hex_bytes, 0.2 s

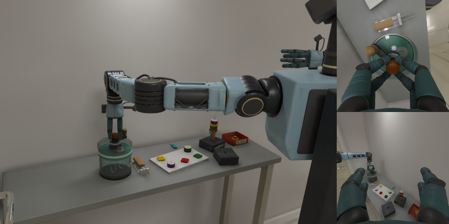R 473 171 1221, -96 7 28, 27 -2 96, 112, tips 19 -66 131, 19 66 131, -19 66 131, -19 -66 131. L -186 482 1099, 0 100 0, 15 0 -99, 8, tips 19 12 131, 19 -12 131, -19 -11 131, -19 11 132. Base. Camera 648, 2 33 95, 100 -5 0

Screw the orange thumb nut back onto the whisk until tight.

8008008008008008000008008008008008008008008008008008008007FB80880A8027FCCEBFFF8007997DD8008807C48008697C980077B7B8800800800
